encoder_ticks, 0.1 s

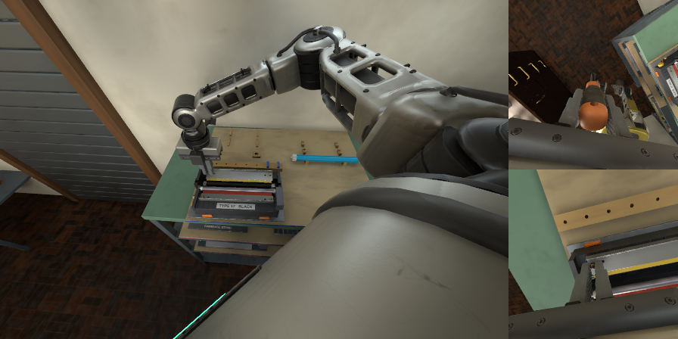R joints 90 32 -110 93 89 -71 102, 459 -136 77, 0 0 -100, -64 -77 0, 8. L joints 121 61 -87 116 -62 110 -120, 336 250 370, 0 0 -100, 0 -100 0, 33. Torso joints 475. Base. Head -38 51. Camera 100 -46 502, 50 -38 -78, -61 -79 0
3073,2412,801,3110,3059,1244,3204,8,3427,2741,1056,3364,1343,3299,687,33,475,0,0,2048,1620,2631

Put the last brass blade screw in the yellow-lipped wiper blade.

3068,2411,800,3108,3055,1248,3204,0,3427,2741,1057,3364,1343,3299,687,0,475,0,0,2048,1621,2631
